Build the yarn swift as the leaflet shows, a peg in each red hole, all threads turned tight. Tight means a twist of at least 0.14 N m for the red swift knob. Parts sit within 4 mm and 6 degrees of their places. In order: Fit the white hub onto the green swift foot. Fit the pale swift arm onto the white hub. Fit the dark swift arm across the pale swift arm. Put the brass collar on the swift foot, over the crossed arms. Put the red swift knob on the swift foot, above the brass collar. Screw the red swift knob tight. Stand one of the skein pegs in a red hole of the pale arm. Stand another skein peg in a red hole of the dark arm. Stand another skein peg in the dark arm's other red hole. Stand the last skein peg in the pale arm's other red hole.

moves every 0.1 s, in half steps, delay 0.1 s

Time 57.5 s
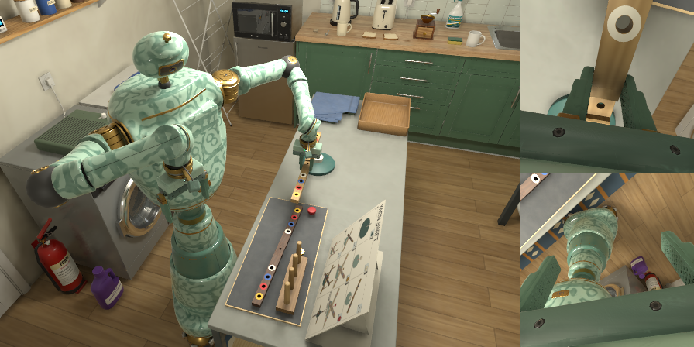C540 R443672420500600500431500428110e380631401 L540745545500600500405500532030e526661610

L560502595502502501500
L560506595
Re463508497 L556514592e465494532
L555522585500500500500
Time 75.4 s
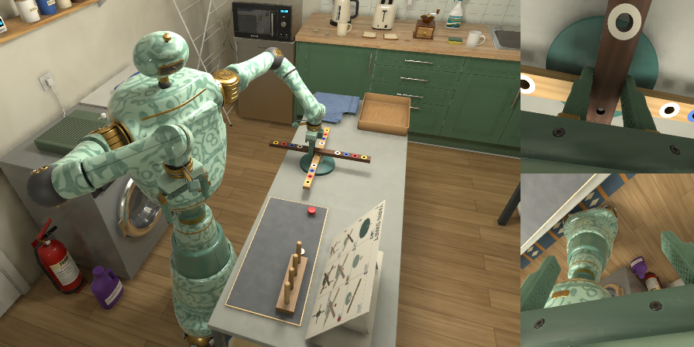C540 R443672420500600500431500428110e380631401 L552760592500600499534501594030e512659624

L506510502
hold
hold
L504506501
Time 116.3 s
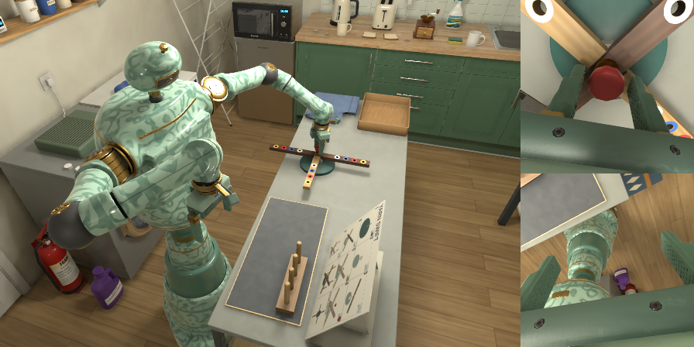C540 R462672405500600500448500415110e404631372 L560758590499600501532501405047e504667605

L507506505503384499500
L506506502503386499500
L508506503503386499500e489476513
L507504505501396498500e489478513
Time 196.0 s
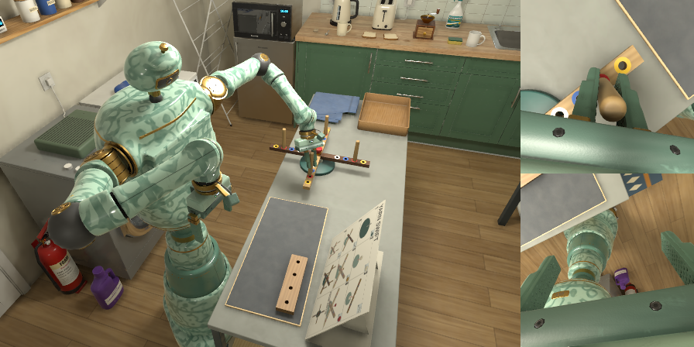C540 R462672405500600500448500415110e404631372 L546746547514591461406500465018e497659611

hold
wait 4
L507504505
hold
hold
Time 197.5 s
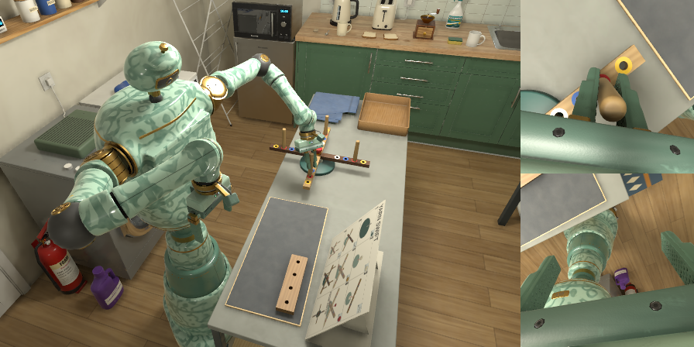C540 R462672405500600500448500415110e404631372 L546747547514591461406500465018e498659611

L505508504
L505508504
L505508504
L505508504
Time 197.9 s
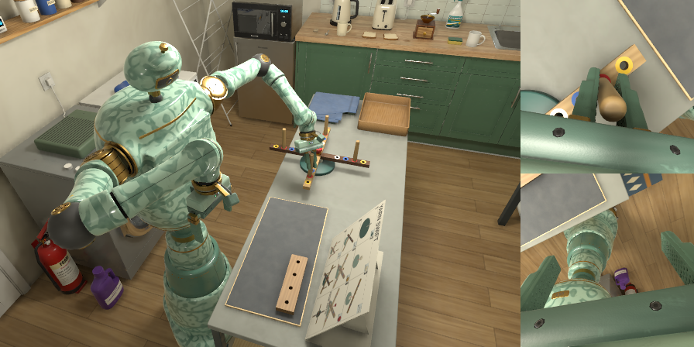C540 R462672405500600500448500415110e404631372 L546748547514591461406500465018e498660611

L505508504
L505508504
L505508504
hold
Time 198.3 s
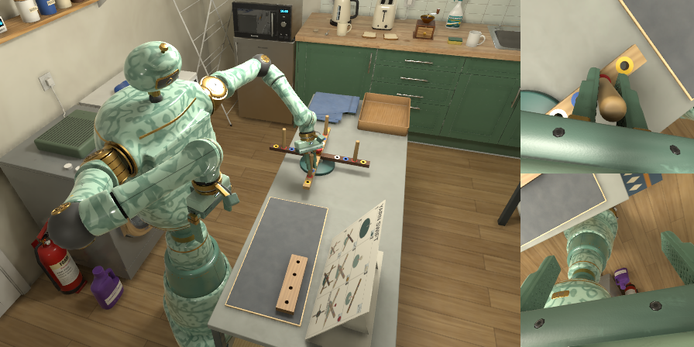C540 R462672405500600500448500415110e404631372 L546749547514591461406500465018e498660611

hold
hold
L506508502
L506512502
L507514505
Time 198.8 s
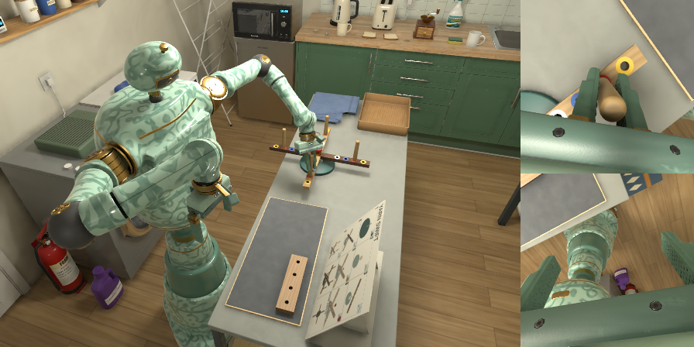C540 R462672405500600500448500415110e404631372 L546749547514591461406500465018e498660611

L507514505
L505512504
L505512504
hold
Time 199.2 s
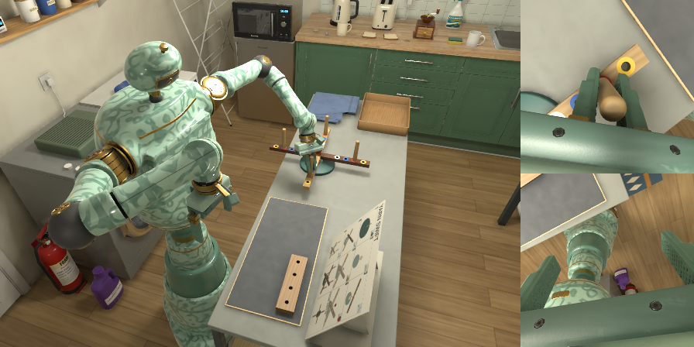C540 R462672405500600500448500415110e404631372 L546751547514591461406500465018e499661610

hold
hold
L505504504500500500510
L505504504500500500503
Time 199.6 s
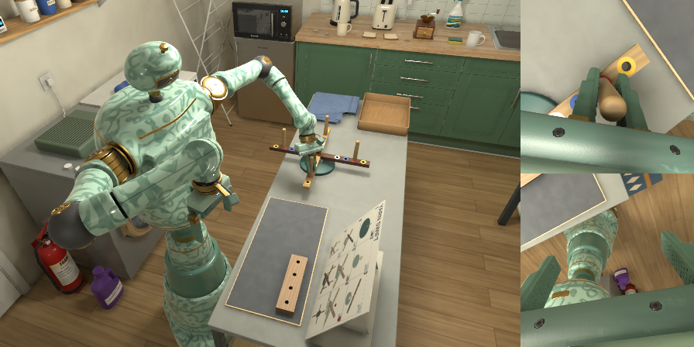C540 R462672405500600500448500415110e404631372 L546752547514591461406500465020e499661610

L505506504500500500497
hold
hold
L505504504499500502497
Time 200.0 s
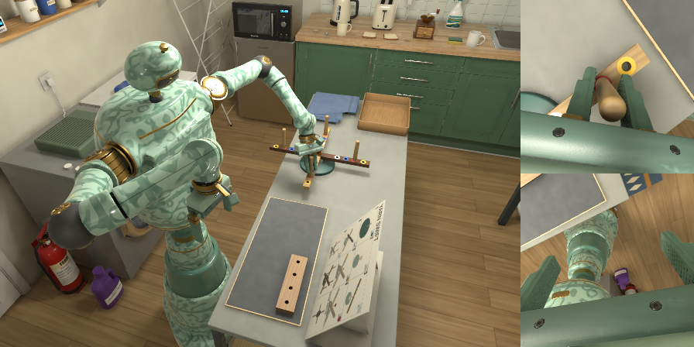C540 R462672405500600500448500415110e404631372 L546752547515591461406500465025e499661610

hold
hold
hold
hold
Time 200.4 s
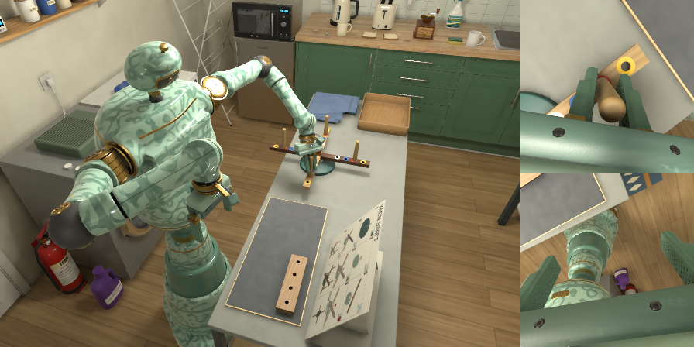C540 R462672405500600500448500415110e404631372 L546752547514591461406500465022e499661610

hold
hold
hold
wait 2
L507506505500500500518
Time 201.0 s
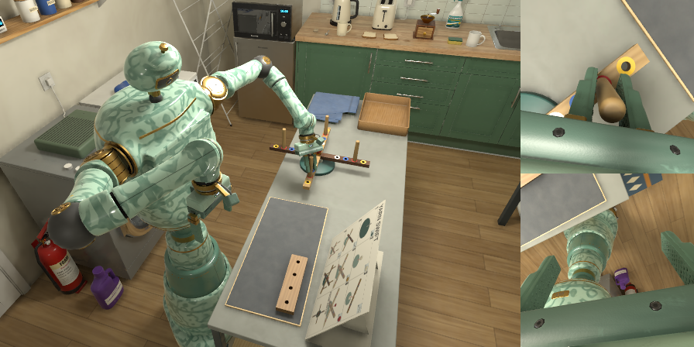C540 R462672405500600500448500415110e404631372 L546752547514591461406500465022e499661610

hold
hold
L504500508
L502492511
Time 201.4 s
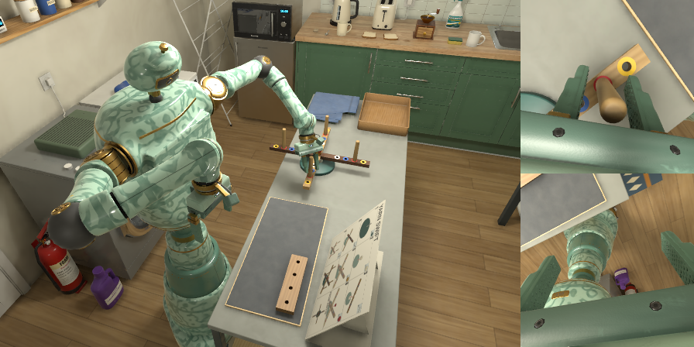C540 R462672405500600500448500415110e404631372 L546752547515591461406500465040e499661610

L498478523
L492464533
L486450546e442456537
L481442559e426454540
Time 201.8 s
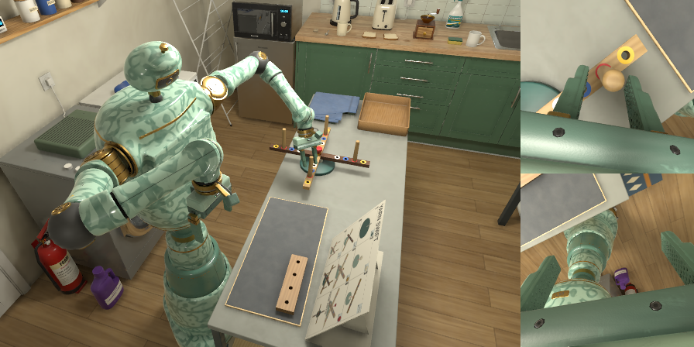C540 R462672405500600500448500415110e404631372 L544745552515591461406500465040e495657613

L471446575
L463456587
L458464595
L455472597
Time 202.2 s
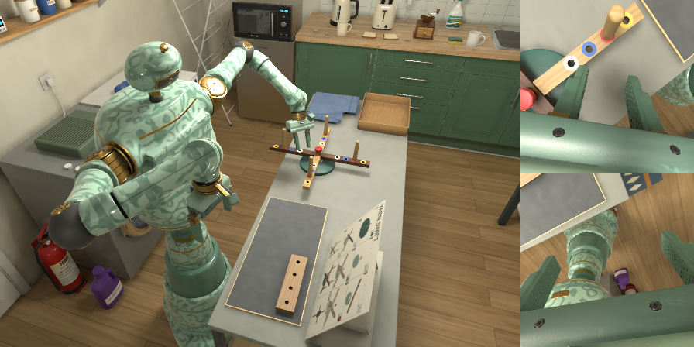C540 R462672405500600500448500415110e404631372 L537734567515591461406501465040e481649620

L454474598
L454476598499500502500
L452478600e397476508
L453480598
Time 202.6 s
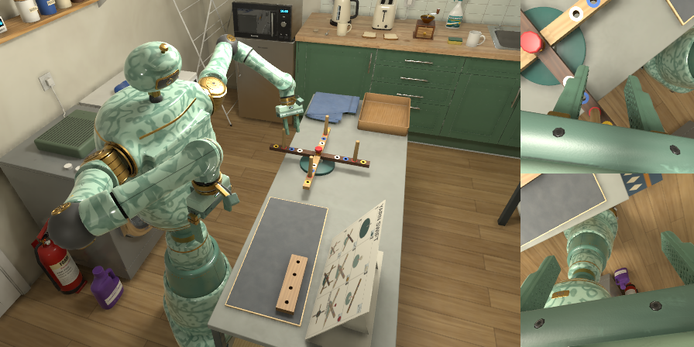C540 R462672405500600500448500415110e404631372 L527728587515591461406500465040e464642624

L454480598
L454480600
L452482600
L451484602
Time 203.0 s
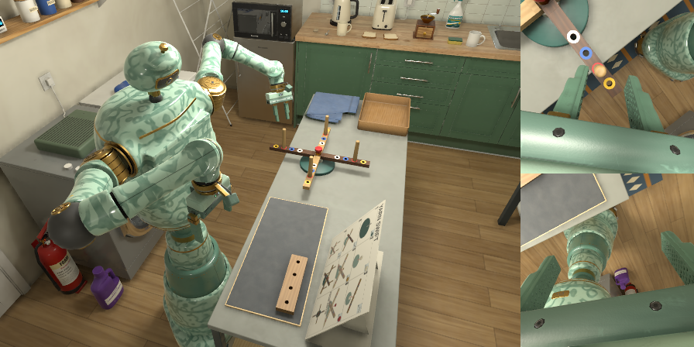C540 R462672405500600500448500415110e404631372 L517723608515591461406500465040e450641624

L452488600
L453492598
L459500585
L469510570500500500500
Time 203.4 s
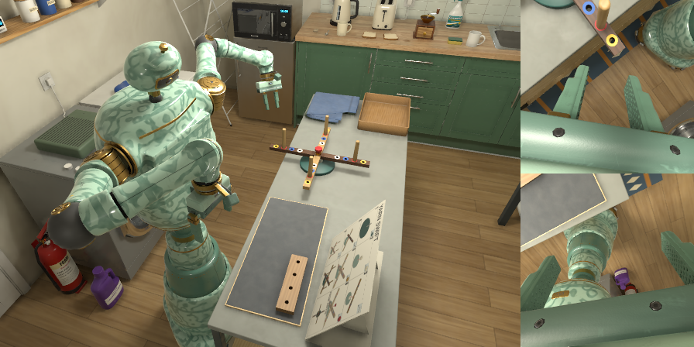C540 R462672405500600500448500415110e404631372 L506720628515591462406500465040e442642624

L480516550
L490520528
L497518514
hold
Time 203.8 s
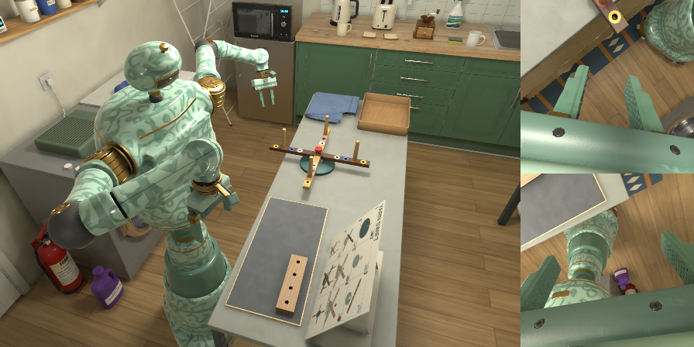C540 R462672405500600500448500415110e404631372 L502722636515591461406500465040e441645624

hold
hold
hold
hold
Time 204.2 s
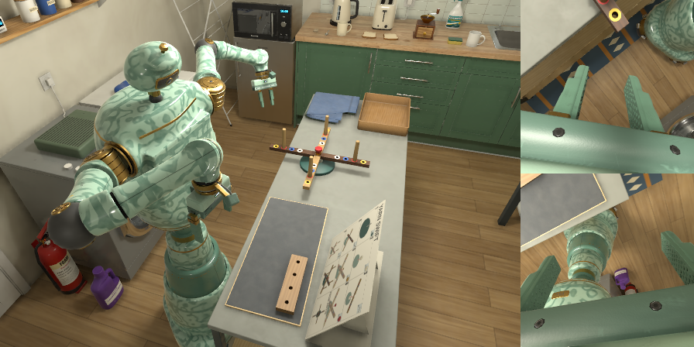C540 R462672405500600500448500415110e404631372 L502722636515591462406500465040e441646624

hold
hold
hold
hold
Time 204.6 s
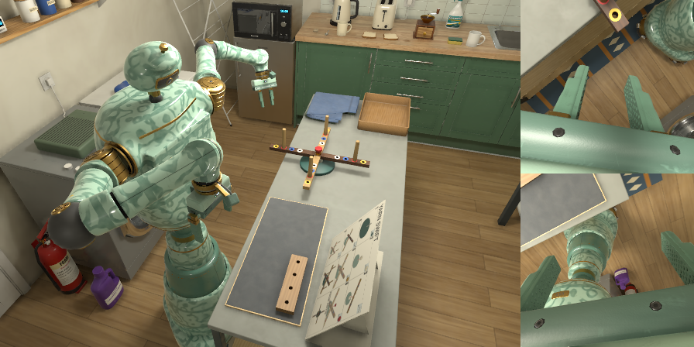C540 R462672405500600500448500415110e404631372 L502722636515591462406500465040e441646624

done
